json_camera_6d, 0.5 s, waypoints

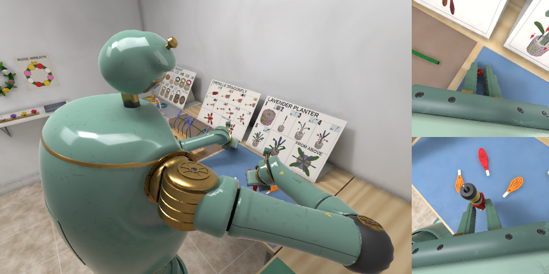R 198 178 837, -1 38 93, 100 -6 3, 19. L 157 49 1216, 41 27 87, 83 27 -48, 13. Base. Camera 688, -2 -86 -51
{"right": {"position": [0.198, 0.178, 0.837], "rotation": [-0.063, -0.925, 0.374, 0.998, -0.056, 0.030], "gripper": 0.019}, "left": {"position": [0.157, 0.049, 1.216], "rotation": [0.369, -0.922, 0.117, 0.835, 0.273, -0.478], "gripper": 0.013}, "base": [0.000, 0.000, 0.000]}

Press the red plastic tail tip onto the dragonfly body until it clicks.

{"right": {"position": [0.198, 0.178, 0.837], "rotation": [-0.063, -0.925, 0.375, 0.998, -0.056, 0.030], "gripper": 0.001}, "left": {"position": [0.162, 0.028, 1.152], "rotation": [0.514, -0.858, 0.002, 0.647, 0.386, -0.657], "gripper": 0.000}, "base": [0.000, 0.000, 0.000]}
